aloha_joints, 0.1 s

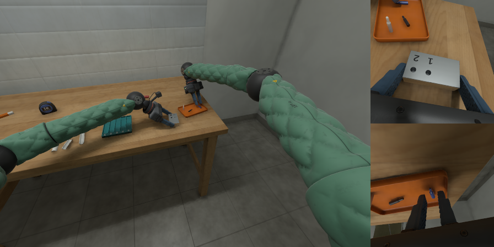R joints 91 15 -106 46 -77 114 3, 953 -192 31, -51 -26 -82, 45 -89 0, 20. L joints 69 38 -76 98 -78 50 -39, 814 -11 21, 5 -77 -64, -100 -7 0, 90. Torso joints 551. Camera 151 -9 521, 77 -10 -63, -12 -99 0
[1.207, 0.664, -1.327, 1.704, -1.355, 0.874, -0.683, 0.82, 1.585, 0.265, -1.846, 0.800, -1.345, 1.986, 0.050, 0.19, 0.551]

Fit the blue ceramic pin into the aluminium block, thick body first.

[1.203, 0.664, -1.329, 1.703, -1.356, 0.872, -0.686, 0.73, 1.595, 0.258, -1.906, 0.800, -1.298, 1.953, 0.046, 0.13, 0.553]
